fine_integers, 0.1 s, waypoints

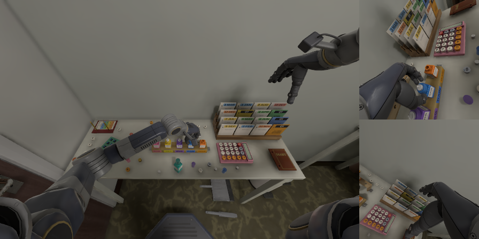R 484 -343 434, 0 0 -100, 100 0 0, 96, tips 15 -12 123, 21 106 124, 4 106 125, -13 107 122, -28 104 102. L 500 -64 96, -1 0 -100, -67 74 0, 32, tips 15 -23 124, 24 -70 126, 6 -70 125, -10 -40 66, -21 -39 59. Base. Head 0 48. Camera 113 -1 694, 67 0 -74, 0 -100 0
48364,-34256,43448,-22180,-22185,-17,9600,1494,-1202,12307,2112,10563,12425,394,10632,12533,-1255,10667,12163,-2814,10436,10223,49953,-6375,9623,11272,-29269,-31,3215,1505,-2317,12399,2365,-7040,12576,631,-7024,12498,-996,-4022,6583,-2106,-3877,5925,0,0,0,7,8371

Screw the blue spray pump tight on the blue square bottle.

48438,-34288,43403,-22194,-22196,-16,9600,1492,-1200,12307,2113,10562,12425,393,10631,12533,-1256,10666,12164,-2815,10434,10224,50037,-6414,9571,21621,-22731,-56,3327,1549,-2250,12493,2364,-7046,12575,633,-7030,12495,-1005,-4016,6553,-2071,-3883,5927,-3,11,-1,-154,8369
